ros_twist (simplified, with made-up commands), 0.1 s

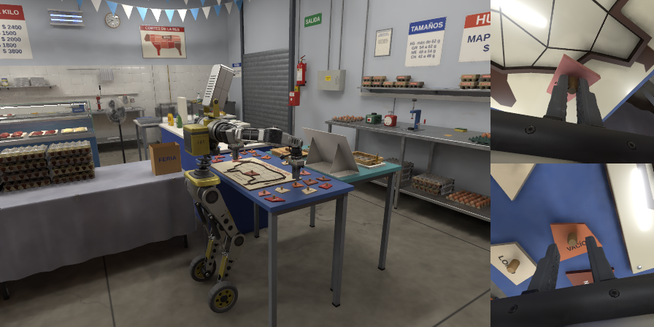R 398 -374 51, 0 0 -100, 18 98 0, 34. L 253 125 84, -2 14 -99, -98 -22 -1, 12. Base. Camera -660 -1717 629, 46 85 -27, 88 -48 -2

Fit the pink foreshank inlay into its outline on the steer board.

right_twist: {linear: {x: 0.000, y: 0.000, z: 0.000}, angular: {x: 0.00, y: 0.00, z: 0.00}}
right_gripper: {position: 0.034}
left_twist: {linear: {x: -0.083, y: -0.135, z: -0.002}, angular: {x: 0.00, y: -0.01, z: 0.40}}
left_gripper: {position: 0.000}
cmd_vel: {linear: {x: 0.000, y: 0.000}, angular: {z: 0.00}}
